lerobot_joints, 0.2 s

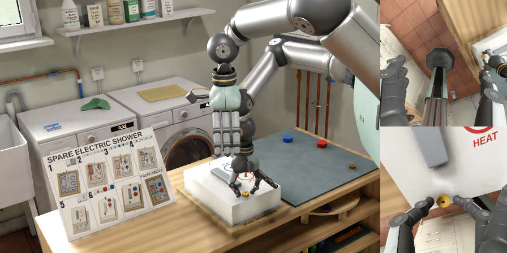R joints 92 57 -115 118 -68 -9 -52, 423 -290 120, -1 1 -100, -94 -34 0, 33, tips 0 -26 145, 23 100 131, 0 25 147, -23 101 131. L joints 138 3 -116 94 -63 46 -89, 483 -29 440, 0 0 -100, 0 -100 0, 126, tips 0 76 145, 23 -74 147, 0 -74 147, -23 -74 147. Torso joints 909. Base. Camera 494 999 903, 7 -92 -38, -100 -5 -6
{"right_j1.pos": 92.4, "right_j2.pos": 57.1, "right_j3.pos": -115.5, "right_j4.pos": 117.6, "right_j5.pos": -68.2, "right_j6.pos": -9.2, "right_j7.pos": -51.5, "right_grip.pos": 26, "right_thumb_x.pos": 0.0, "right_thumb_y.pos": -26.5, "right_thumb_z.pos": 144.8, "right_index_x.pos": 23.0, "right_index_y.pos": 100.5, "right_index_z.pos": 131.1, "right_middle_x.pos": 0.0, "right_middle_y.pos": 24.5, "right_middle_z.pos": 146.8, "right_ring_x.pos": -23.0, "right_ring_y.pos": 100.5, "right_ring_z.pos": 131.1, "left_j1.pos": 137.9, "left_j2.pos": 3.1, "left_j3.pos": -116.0, "left_j4.pos": 94.1, "left_j5.pos": -63.4, "left_j6.pos": 46.0, "left_j7.pos": -89.1, "left_grip.pos": 100, "left_thumb_x.pos": 0.0, "left_thumb_y.pos": 75.7, "left_thumb_z.pos": 144.9, "left_index_x.pos": 23.0, "left_index_y.pos": -74.1, "left_index_z.pos": 146.5, "left_middle_x.pos": 0.0, "left_middle_y.pos": -74.1, "left_middle_z.pos": 146.5, "left_ring_x.pos": -23.0, "left_ring_y.pos": -74.1, "left_ring_z.pos": 146.5, "t1.pos": 908.5, "forward.pos": 0.0, "left.pos": 0.0, "turn_left.pos": 0.0}

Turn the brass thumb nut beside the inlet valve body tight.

{"right_j1.pos": 93.6, "right_j2.pos": 56.7, "right_j3.pos": -117.2, "right_j4.pos": 118.0, "right_j5.pos": -67.3, "right_j6.pos": -9.4, "right_j7.pos": -79.0, "right_grip.pos": 26, "right_thumb_x.pos": 0.0, "right_thumb_y.pos": -26.3, "right_thumb_z.pos": 144.7, "right_index_x.pos": 23.0, "right_index_y.pos": 103.6, "right_index_z.pos": 128.0, "right_middle_x.pos": 0.0, "right_middle_y.pos": 24.7, "right_middle_z.pos": 146.7, "right_ring_x.pos": -23.0, "right_ring_y.pos": 103.2, "right_ring_z.pos": 128.5, "left_j1.pos": 137.9, "left_j2.pos": 3.1, "left_j3.pos": -116.0, "left_j4.pos": 94.2, "left_j5.pos": -63.3, "left_j6.pos": 46.0, "left_j7.pos": -89.0, "left_grip.pos": 100, "left_thumb_x.pos": 0.0, "left_thumb_y.pos": 75.8, "left_thumb_z.pos": 144.9, "left_index_x.pos": 23.0, "left_index_y.pos": -74.1, "left_index_z.pos": 146.5, "left_middle_x.pos": 0.0, "left_middle_y.pos": -74.1, "left_middle_z.pos": 146.5, "left_ring_x.pos": -23.0, "left_ring_y.pos": -74.1, "left_ring_z.pos": 146.5, "t1.pos": 908.9, "forward.pos": 0.0, "left.pos": 0.2, "turn_left.pos": 0.0}
